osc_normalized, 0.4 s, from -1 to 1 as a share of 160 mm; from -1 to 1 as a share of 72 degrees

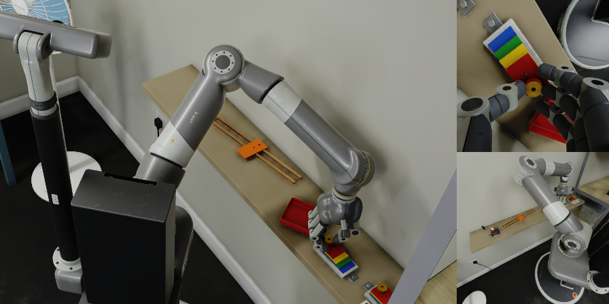R 171 -473 936, 0 -1 -100, -13 99 -1, 20, tips 0 -21 176, 30 15 176, 0 22 178, -30 15 176. Base. Camera -862 -268 2268, 69 6 -72, 17 -98 8

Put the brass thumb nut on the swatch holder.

[0.000, 0.002, 0.000, 0.003, -0.002, -0.625, 0.92, 0.000, -0.048, 0.017, 0.000, 0.000, 0.000, 0.000, 0.064, 0.021, 0.000, 0.000, 0.000, 0.000, 0.000, 0.000]
